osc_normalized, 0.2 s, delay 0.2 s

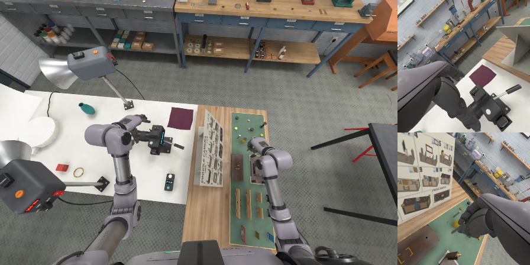R 395 -318 178, 2 -1 -100, 98 19 2, 0, tips 14 42 125, 21 57 126, 5 51 125, -11 41 62, -27 39 56. L 480 270 319, 0 0 -100, -94 34 0, 96, tips 15 12 123, 26 -105 124, 5 -106 125, -16 -106 122, -40 -102 103. Base. Head -3 69. Camera 216 -3 939, 36 -2 -93, -5 -100 0

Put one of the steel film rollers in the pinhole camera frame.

[-0.271, -0.094, -0.002, 0.003, -0.011, 0.083, 1.00, 0.000, 0.000, 0.000, 0.000, 0.000, 0.000, 0.000, 0.000, 0.000, 0.000, 0.000, 0.000, 0.000, 0.000, 0.000, 0.000, 0.000, 0.000, 0.000, 0.000, 0.000, -1.00, 0.000, 0.000, 0.000, 0.000, 0.000, 0.000, 0.000, 0.000, 0.000, 0.000, 0.000, 0.000, 0.000, 0.000, 0.000, 0.000, 0.000, 0.000, 0.000, 0.000]
